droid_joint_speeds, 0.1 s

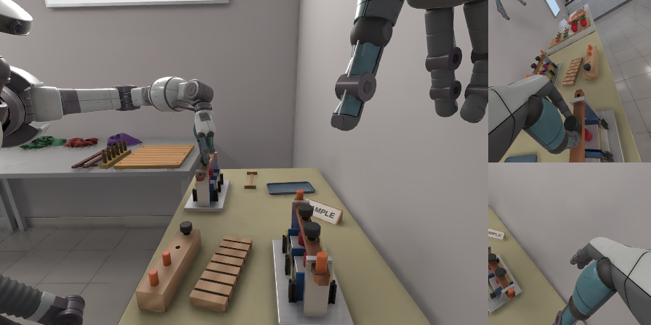R joints 23 110 19 91 105 -64 8, 679 -612 430, 0 0 -100, 100 0 0, 119, tips 21 -14 152, 30 130 154, 6 130 155. L joints 115 53 -83 110 110 -63 -38, 645 106 174, 1 0 -100, 1 100 0, 16, tips 22 -33 153, 23 -81 154, 9 -56 78. Torso joints 405. Base. Camera 446 -784 461, 35 88 -32, 93 -37 -2

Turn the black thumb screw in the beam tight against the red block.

[0.00, 0.00, 0.00, 0.00, 0.00, 0.00, 0.00, 0.00, 0.000, 0.000, 0.000, 0.000, 0.000, 0.000, 0.000, 0.000, 0.000, -0.12, -0.45, 0.20, -0.54, 0.49, -1.14, -1.74, 1.00, 0.000, 0.000, 0.000, 0.000, 0.000, 0.000, 0.000, 0.000, 0.000, 0.000, 0.000, 0.000, 0.00]
